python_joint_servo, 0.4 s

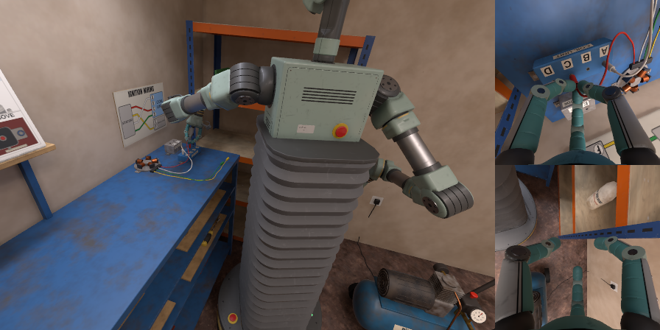R joints -51 22 20 131 -148 58 -158, 200 -317 838, 55 25 -80, 64 -74 21, 59, tips 0 -38 146, 32 19 147, -32 19 147. L joints 51 47 -53 79 103 -135 67, 483 452 930, -18 28 -94, -98 6 20, 4, tips 0 9 147, 10 -6 145, -8 -4 147. Torso joints 491. Base. Camera -654 284 1427, 87 -12 -48, -9 -99 9
right.servo_j([-0.898, 0.386, 0.345, 2.284, -2.578, 1.018, -2.750])
right.gripper.move(0.059)
right.move_thumb(0.000, -0.038, 0.146)
right.move_index(0.032, 0.019, 0.147)
right.move_middle(-0.032, 0.019, 0.147)
left.servo_j([0.888, 0.829, -0.922, 1.378, 1.804, -2.360, 1.165])
left.gripper.move(0.004)
left.move_thumb(0.000, 0.009, 0.147)
left.move_index(0.010, -0.006, 0.145)
left.move_middle(-0.008, -0.004, 0.147)
torso.move(0.491)
base.move(0.000, 0.000, 0.000)

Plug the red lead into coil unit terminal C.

right.servo_j([-0.897, 0.386, 0.344, 2.285, -2.582, 1.021, -2.748])
right.gripper.move(0.060)
right.move_thumb(0.000, -0.038, 0.147)
right.move_middle(-0.033, 0.019, 0.147)
left.servo_j([0.879, 0.825, -0.919, 1.368, 1.790, -2.350, 1.153])
left.gripper.move(0.001)
left.move_thumb(0.000, 0.007, 0.146)
left.move_index(0.010, -0.006, 0.146)
left.move_middle(-0.005, -0.004, 0.146)
